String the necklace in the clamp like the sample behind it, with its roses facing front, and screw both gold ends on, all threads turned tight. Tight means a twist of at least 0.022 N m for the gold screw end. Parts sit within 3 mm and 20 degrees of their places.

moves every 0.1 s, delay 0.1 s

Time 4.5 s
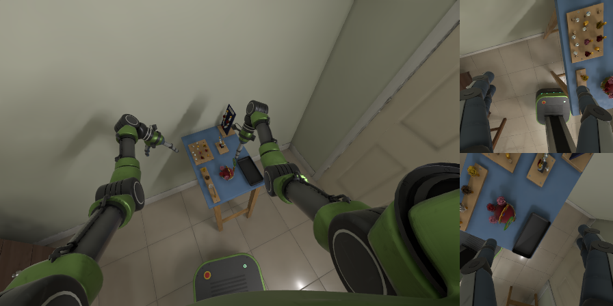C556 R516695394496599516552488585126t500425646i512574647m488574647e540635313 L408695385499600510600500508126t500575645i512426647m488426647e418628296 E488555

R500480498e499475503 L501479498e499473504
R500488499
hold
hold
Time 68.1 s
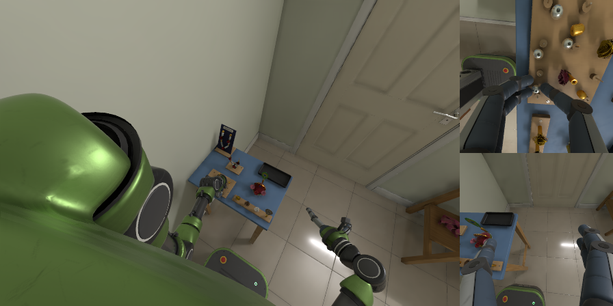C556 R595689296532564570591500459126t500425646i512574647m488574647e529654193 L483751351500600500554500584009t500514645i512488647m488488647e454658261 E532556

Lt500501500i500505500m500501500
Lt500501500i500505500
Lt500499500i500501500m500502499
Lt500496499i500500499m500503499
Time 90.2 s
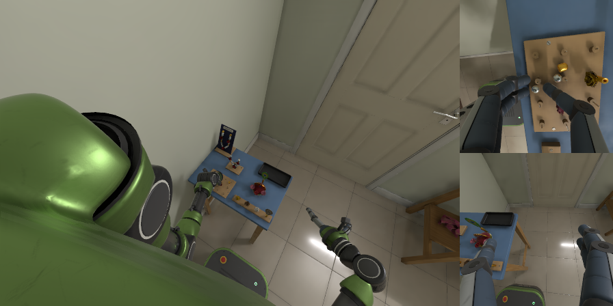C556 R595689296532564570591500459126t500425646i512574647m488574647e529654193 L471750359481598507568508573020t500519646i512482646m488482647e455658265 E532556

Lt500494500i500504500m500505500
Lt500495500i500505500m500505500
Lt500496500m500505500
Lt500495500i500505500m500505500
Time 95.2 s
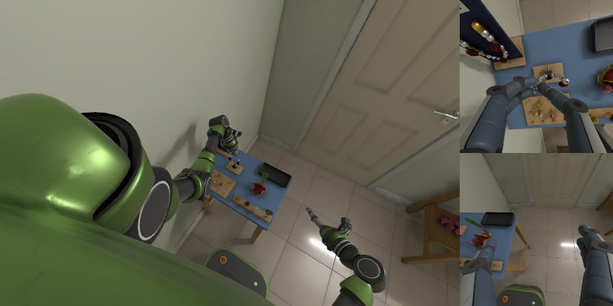C556 R595689296532564570591500459126t500425646i512574647m488574647e528654192 L499717397506597522567512427003t500510646i512492646m488488647e466647314 E532556

hold
hold
hold
hold
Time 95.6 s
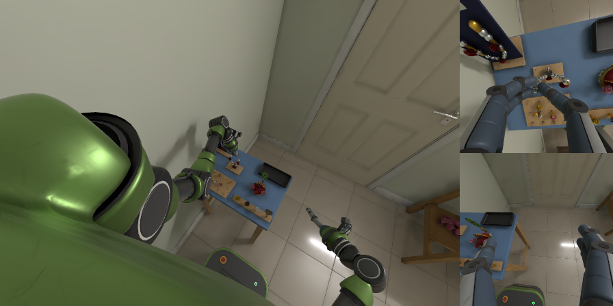C556 R595689296532564570591500459126t500425646i512574647m488574647e528654192 L500717397506597522567512427003t500510646i512492646m488488647e466647315 E532556

L500501499
L500504499
L500506499
L500506499
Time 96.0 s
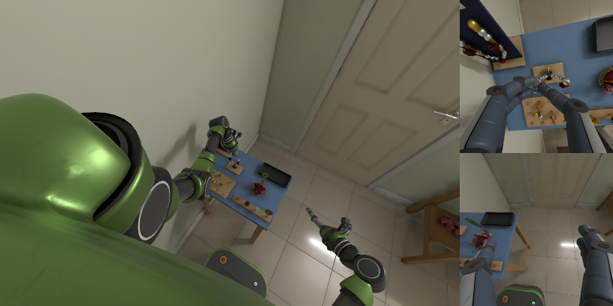C556 R595689296532564570591500459126t500425646i512574647m488574647e528654192 L500718397506597522567512427003t500510646i512492646m488488647e466647315 E532556

L500504499
hold
hold
hold
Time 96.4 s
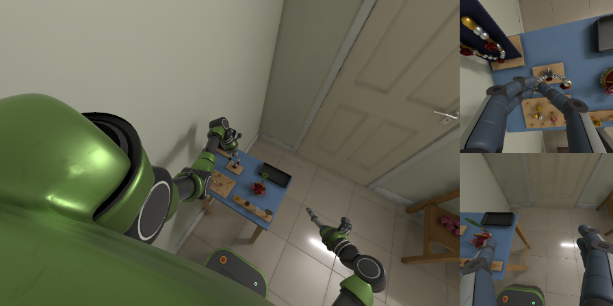C556 R595689296532564570591500459126t500425646i512574647m488574647e528654192 L500720397506597522567512427003t500510646i512492646m488488647e466647315 E532556

Lt500498499m500502499
Lt500499500m500501500
Lt500501500i500499500m500499500
Lt500502500i500497500m500498500
Lt500504500i500496500m500496500
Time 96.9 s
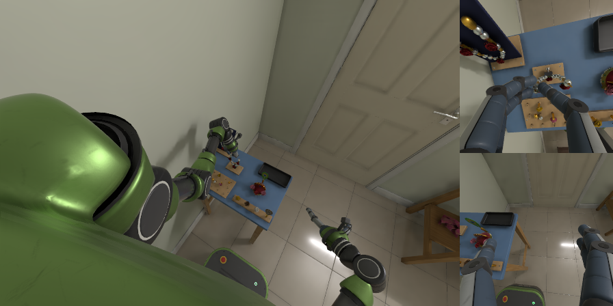C556 R595689296532564570591500459126t500425646i512574647m488574647e528654192 L500720397506597522567512427005t500511646i512492646m488487647e466647315 E532556

Lt500505500i500495500m500495500
Lt500511500i500489501m500491500
Li500490501
Li500492501
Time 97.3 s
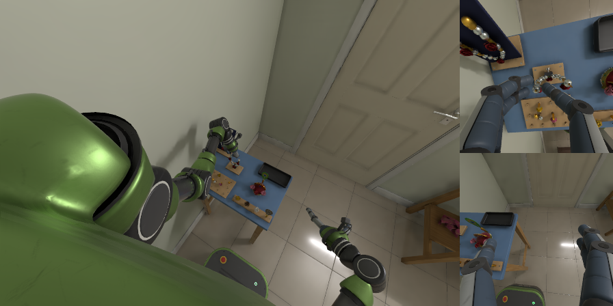C556 R595689296532564570591500459126t500425646i512574647m488574647e528654192 L500720397506597522567512427020t500519646i512484646m488481647e466647315 E532556

hold
hold
hold
L498494497501500500500t500496500i500503500m500504500
L496489495504501500500t500497499i500502499m500503499
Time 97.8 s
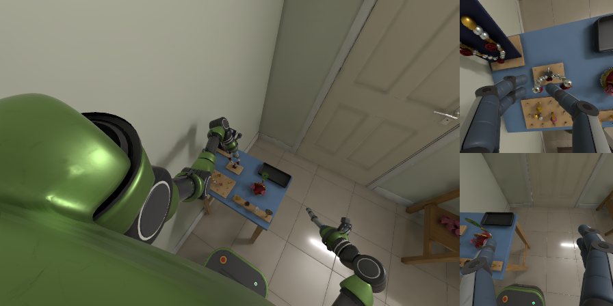C556 R595689296532564570591500459126t500425646i512574647m488574647e528654192 L500720397506597522567512427028t500523646i512479647m488478647e466647315 E532556

L493490491510507501500t500496500i500503500m500504500
L491495487516514502500t500497499m500503499
L488502482522524505500t500499500m500502500
L485506478526532508500
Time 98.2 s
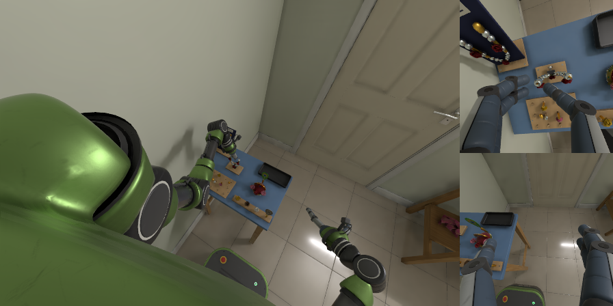C556 R595689296532564570591500459126t500425646i512574647m488574647e528654192 L497718395508594532560521423020t500519645i512482647m488482647e465650308 E532556

L482509476527538511500
L481510475525542514500
L480512476522545516500
L481513477518546518500
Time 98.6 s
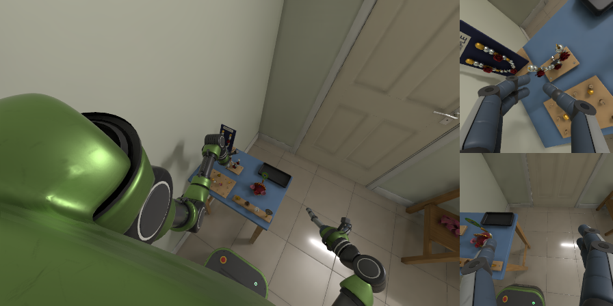C556 R595689296532564570591500459126t500425646i512574647m488574647e528654192 L492720389516583554520551416020t500519645i512482647m488482647e461656291 E532556

L481514477514547519500
L482514478511547520500
L482514479508548521500
L482515480505548522500
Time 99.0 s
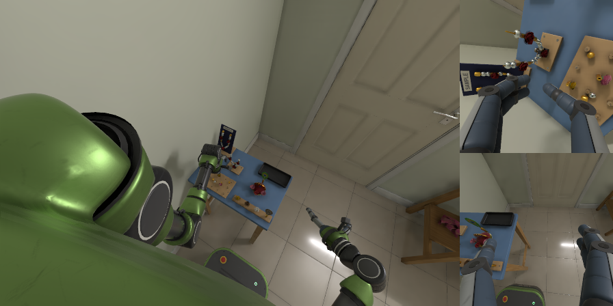C556 R595689296532564570591500459126t500425646i512574647m488574647e529654192 L486725382529578555466562429020t500519645i512482647m488482647e459658280 E532556

L483515481501548522500
L484515482498547523500
L485515483495547523500
L486515484493547523500
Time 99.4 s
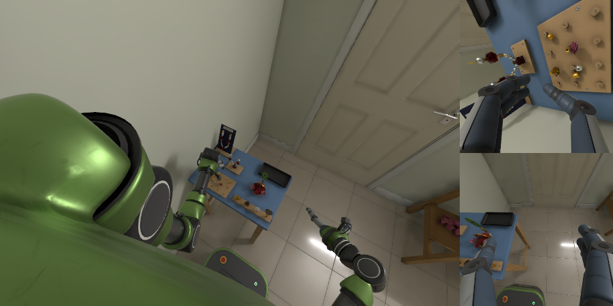C556 R595689296532564570591500459126t500425646i512574647m488574647e529654193 L481730376534585539421549462020t500519645i512482647m488482647e458658277 E532556

L487514485491546523500
L488514486489545524500
L489514487487544524500
L491514488486542523500
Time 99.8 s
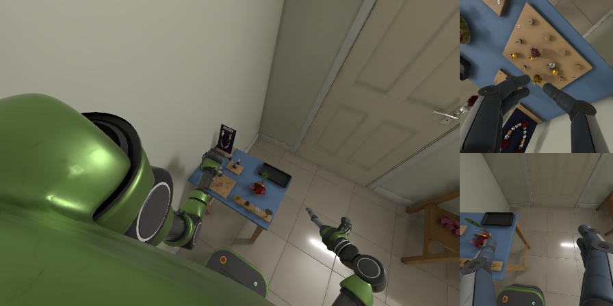C556 R595689296532564570591500459126t500425646i512574647m488574647e529654192 L476735371524596514403523505020t500519645i512482647m488482647e459658280 E532556

L493512490486536520500
L494510493487529516500
L496511495491519511500
L497512496495510506500
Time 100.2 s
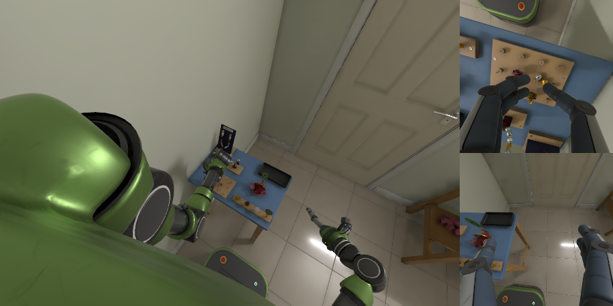C556 R595689296532564570591500459126t500425646i512574647m488574647e529654192 L474740367504600493409506541020t500519645i512482647m488482647e461657285 E532556

hold
L499505498
hold
L500500499500500500500
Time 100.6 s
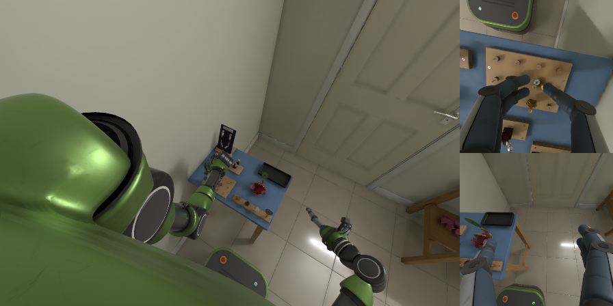C556 R595689296532564570591500459126t500425646i512574647m488574647e529654192 L473743366500599490411504546020t500519645i512482647m488482647e462657287 E532556

hold
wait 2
L499506499
L499512498
L499516498
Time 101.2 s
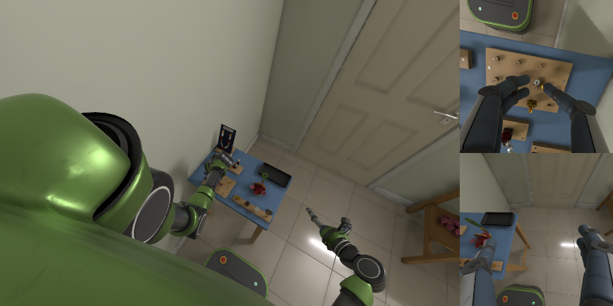C556 R595689296532564570591500459126t500425646i512574647m488574647e529654192 L473743366499599490411504546020t500519645i512482647m488482647e462657287 E532556

L499516499
L500514499
L500511500
L500507499
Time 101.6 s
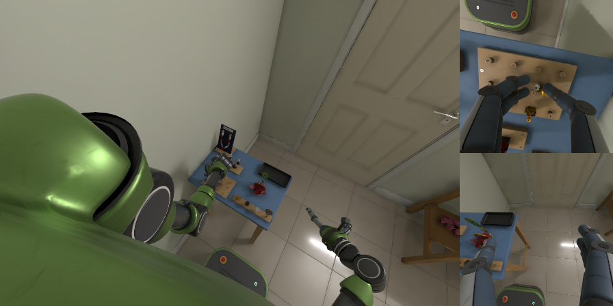C556 R595689296532564570591500459126t500425646i512574647m488574647e529654192 L473748366499599490411504546020t500519645i512482647m488482647e463656289 E532556

L500505499
hold
Lm500499500
hold
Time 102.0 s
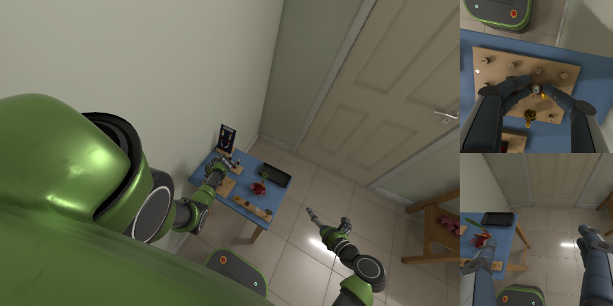C556 R595689296532564570591500459126t500425646i512574647m488574647e529654192 L473751366500599490411504546020t500519645i512482647m488483647e463656291 E532556

hold
hold
Lt500496500i500505500m500504500
hold
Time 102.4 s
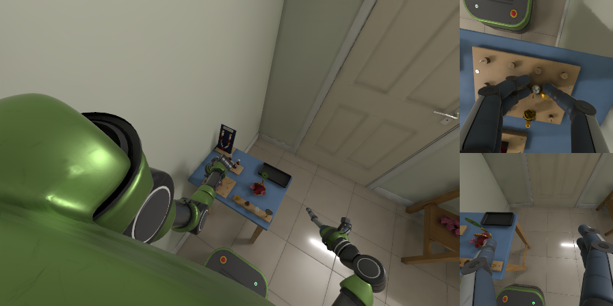C556 R595689296532564570591500459126t500425646i512574647m488574647e529654192 L473751366500599490411504546019t500519645i512482647m488483646e463656291 E532556

Lt500496500i500505500m500504500
Lt500496500i500505500m500505500
Lt500496500i500505500m500505500
Lt500496500i500505500m500500501
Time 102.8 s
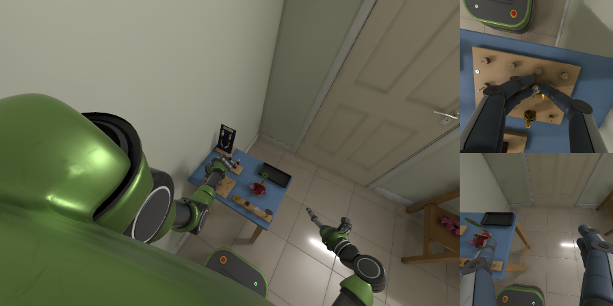C556 R595689296532564570591500459126t500425646i512574647m488574647e529654192 L473751366499599490411504546009t500514645i512488647m488487647e463656291 E532556

Lt500496500i500505500m500499500
Lt500501500i500505500
Lt500499499i500501499m500503499
Lm500504499
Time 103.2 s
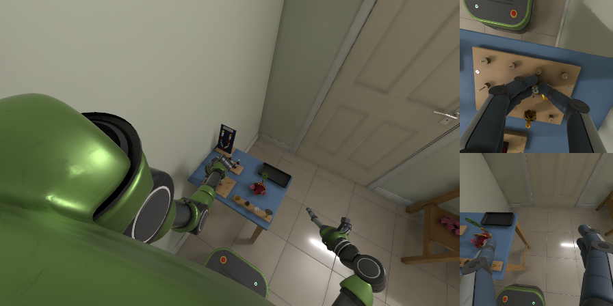C556 R595689296532564570591500459126t500425646i512574647m488574647e529654192 L473751366500599490411504546005t500512645i512494647m488487647e463656291 E532556

L499498499t500498499i500500499m500505499
L499496499t500498500
L499492500
L500488500
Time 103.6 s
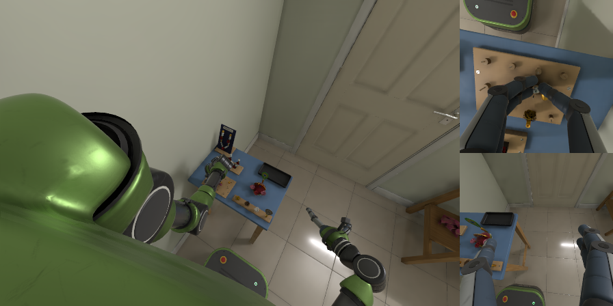C556 R595689296532564570591500459126t500425646i512574647m488574647e528654192 L473750366499599490411504546004t500512645i512494646m488488647e463656290 E532556

L500484500
L500481499
L500483499
L500488499
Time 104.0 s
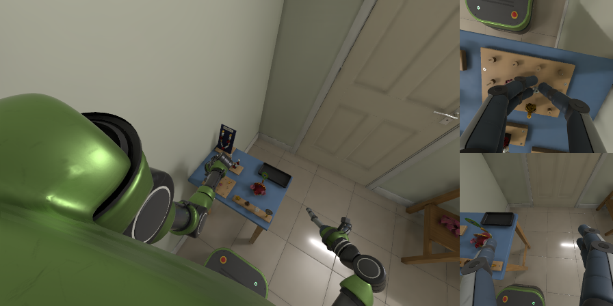C556 R595689296532564570591500459126t500425646i512574647m488574647e529654192 L473745366500599490411504546004t500512645i512494646m488489647e463657288 E532556

hold
hold
hold
hold
L507492503500498500500
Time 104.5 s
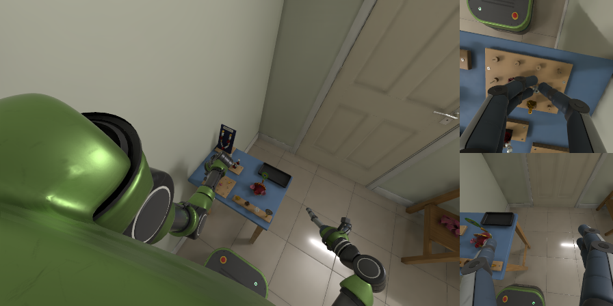C556 R595689296532564570591500459126t500425646i512574647m488574647e529654192 L473743366500599490411504546004t500512645i512494646m488489647e462657287 E532556

L515483508500494500500
L526472515500490500500
L533464519500487500500
L539459522500485499500
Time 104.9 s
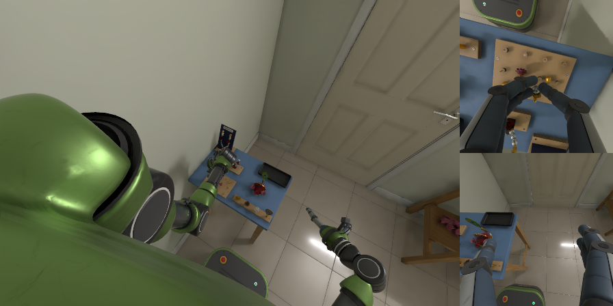C556 R595689296532564570591500459126t500425646i512574647m488574647e529654193 L478738370500599490408504540004t500512645i512494646m488489647e464656290 E532556

L542457524500484499500
L544458525500483499500
L546459526500483499500
L547463526500483499500
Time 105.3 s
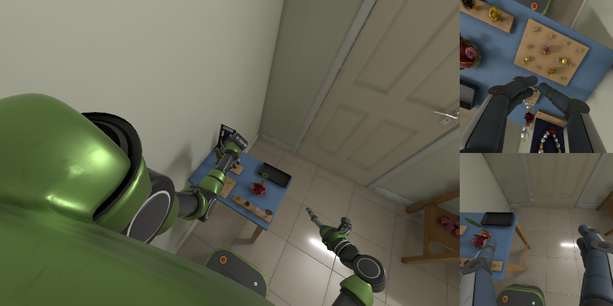C556 R595689296532564570591500459126t500425646i512574647m488574647e528654192 L492724377503600491403505523004t500512645i512494646m488489647e470653300 E532556

L546467526500484499500
L539474522500487499500
L531482517499490499500
L519493510
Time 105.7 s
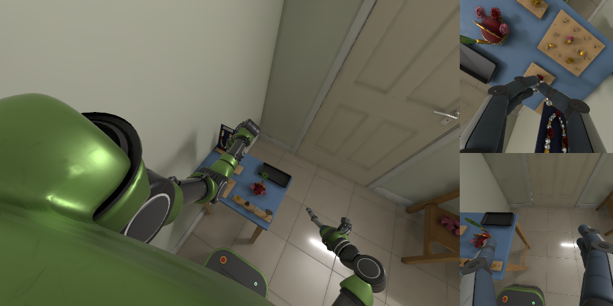C556 R594689296532564570591500459126t500425646i512574647m488574647e528654192 L506714386505599491400506506004t500512645i512494646m488489647e479645313 E532556

L511501505500497499500
L504504501
L501503500
hold
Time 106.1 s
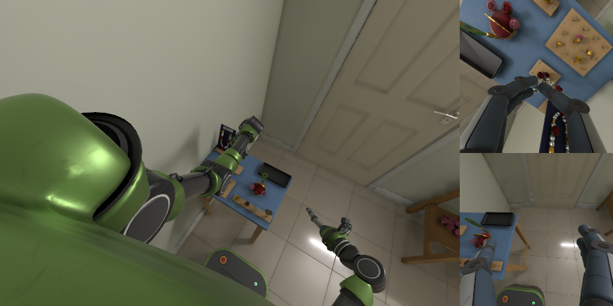C556 R594689296532564570591500459126t500425646i512574647m488574647e528654192 L510714388506599491400506502004t500512645i512494646m488489647e483641318 E532556

hold
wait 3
L499502498
L499504498
L499505498
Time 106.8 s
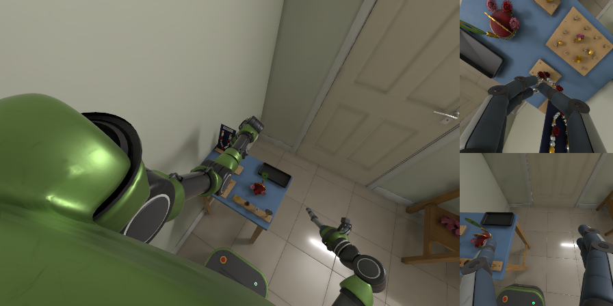C556 R594689296532564570591500459126t500425646i512574647m488574647e528654192 L510715388506599491400507502004t500512645i512494646m488489647e483641318 E532556

L499504499
L499504499
L500504500
L500503499
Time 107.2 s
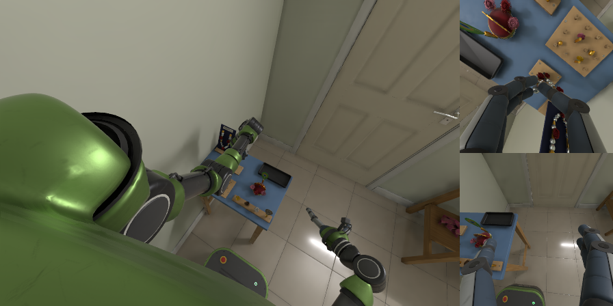C556 R594689296532564570591500459126t500425646i512574647m488574647e528654192 L510716388506599491400507502004t500512645i512494646m488489647e483641318 E532556

L500502499
hold
hold
hold
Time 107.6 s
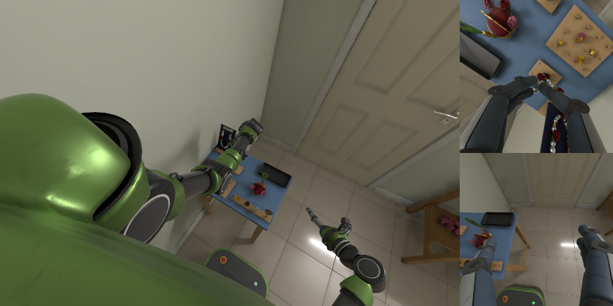C556 R594689296532564570591500459126t500425646i512574647m488574647e528654192 L510718388506599491400507502004t500512646i512494646m488489647e483641319 E532556

L499503499
L499506499
L500507499
L500507499
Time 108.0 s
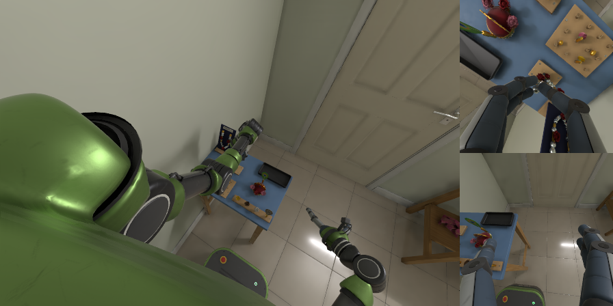C556 R594689296532564570591500459126t500425646i512574647m488574647e528654192 L510718388506599491400507502004t500512646i512494646m488489647e483640319 E532556

hold
hold
hold
hold
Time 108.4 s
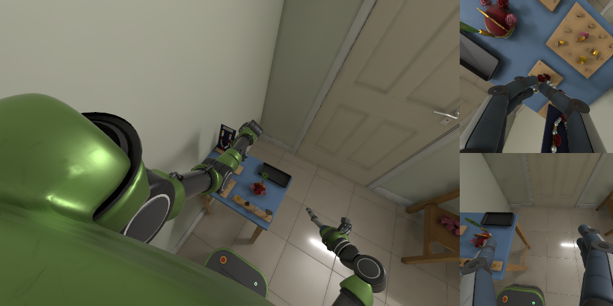C556 R595689296532564570591500459126t500425646i512574647m488574647e528654192 L510720388506599491400507502004t500512646i512494646m488489647e484640319 E532556

Lm500501500
Lt500499500
Lt500501500i500499500m500499500
Lt500502500i500497500m500498500
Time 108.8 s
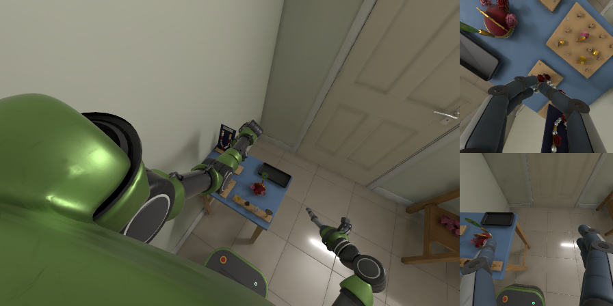C556 R595689296532564570591500459126t500425646i512574647m488574647e528654192 L510720388506599491400507502004t500512646i512494646m488488647e484640319 E532556

Lt500504500i500496500m500496500
Lt500505500i500495500m500495500
Lt500509500i500487501m500491500
hold
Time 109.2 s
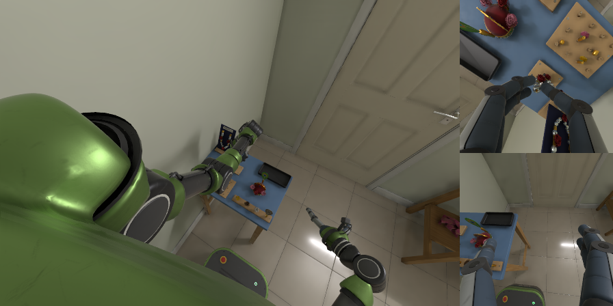C556 R594689296532564570591500459126t500425646i512574647m488574647e528654192 L510720388506599491400507502013t500517646i512489646m488484647e484640319 E532556

hold
Lm500498499
Li500498500
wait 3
L499493498t500495500i500505500m500504501
